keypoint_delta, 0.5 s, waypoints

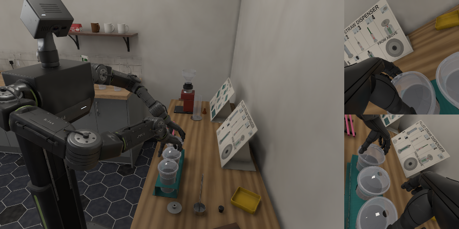R -3 583 818, -5 100 4, 78 1 62, 81, tips 13 -12 103, 18 87 105, 3 91 105, -11 91 102, -23 88 86. L 33 652 1021, 3 99 -13, -99 1 -14, 77, tips 12 7 104, 18 -82 105, 3 -83 105, -11 -78 102, -23 -78 90. Base. Camera 808, 1 43 90, 100 -2 0

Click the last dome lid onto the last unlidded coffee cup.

R501500499498500502498500502t500500499i500503499m501499501r500500500l500501499 L498518500514500502486500498t501483503i500510501m500502501r500501500l499498499 B500500500
